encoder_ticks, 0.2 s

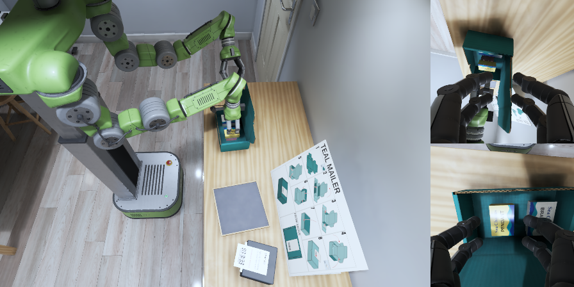R joints -19 8 75 21 46 -129 -30, 558 -33 953, 1 0 -100, -10 100 0, 62, tips 18 -39 146, 18 39 146, -18 39 146, -18 -39 146. L joints 18 7 57 51 106 -144 -104, 578 174 1031, 16 -68 -71, 96 27 -5, 28, tips 18 22 146, 18 -22 146, -18 -22 146, -18 22 147. Torso joints 735. Base. Camera 475 -674 1867, 1 51 -86, 100 -2 -1
1831,2139,2901,2282,2571,582,1702,62,18,-39,146,18,39,146,-18,39,146,-18,-39,146,2251,2129,2700,2625,3249,409,864,28,18,22,146,18,-22,146,-18,-22,146,-18,22,147,735,0,0,2048

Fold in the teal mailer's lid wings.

1830,2148,2902,2272,2576,574,1708,62,18,-40,146,18,39,146,-18,39,146,-18,-39,146,2251,2131,2699,2624,3248,410,863,29,18,23,147,18,-22,146,-18,-22,146,-18,22,147,735,0,0,2048
